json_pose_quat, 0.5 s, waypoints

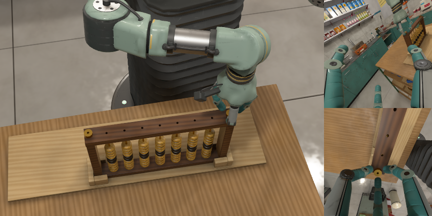R 537 -61 1060, 0 0 -100, -90 43 0, 28, tips 0 -22 147, 19 11 146, -19 11 147. L 463 328 1140, 67 -74 -7, -74 -67 -4, 142, tips 0 82 147, 71 -41 147, -71 -41 147. Camera 1042 -401 2013, -50 17 -85, 31 95 0
{"right": {"position": [0.537, -0.061, 1.060], "rotation": [0.001, 0.534, -0.845, 0.002], "gripper": 0.028, "thumb": [0.000, -0.022, 0.147], "index": [0.019, 0.011, 0.146], "middle": [-0.019, 0.011, 0.147]}, "left": {"position": [0.463, 0.328, 1.140], "rotation": [0.263, 0.664, -0.307, 0.629], "gripper": 0.142, "thumb": [0.000, 0.082, 0.147], "index": [0.071, -0.041, 0.147], "middle": [-0.071, -0.041, 0.147]}}

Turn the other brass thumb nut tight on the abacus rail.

{"right": {"position": [0.537, -0.060, 1.060], "rotation": [0.002, 0.921, -0.389, 0.001], "gripper": 0.027, "index": [0.018, 0.011, 0.146], "middle": [-0.019, 0.010, 0.147]}}
